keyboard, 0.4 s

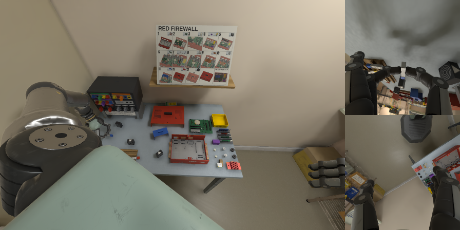R 411 326 45, 0 100 0, -83 0 56, 126, tips 0 -75 145, 23 74 147, 0 74 147, -23 74 147. L -448 753 452, 37 89 -26, 27 17 95, 5, tips 0 14 129, 23 -86 141, 0 -9 131, -23 -87 141. Base. Camera 1655, 0 77 64, 100 0 0

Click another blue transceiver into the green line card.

L> a21 r7 s29 k2 e22 x5 index 0 5 2 middle 0 1 -1 ring 0 3 2
